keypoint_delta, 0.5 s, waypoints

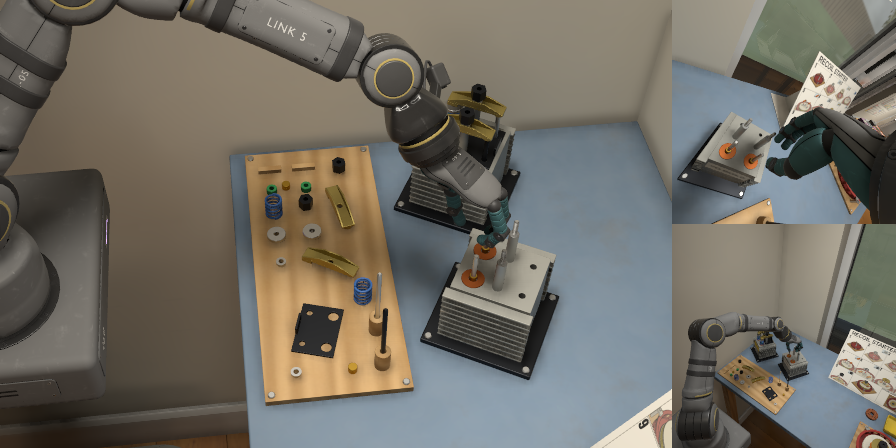R 152 887 740, 5 100 5, 79 -1 -62, 22, tips 13 22 104, 20 56 105, 5 57 105. Base. Camera 1071, 0 77 64, 100 0 0

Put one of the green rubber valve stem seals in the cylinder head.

R489504515482500490505500516t500498500i500501500m500500500 B500500500
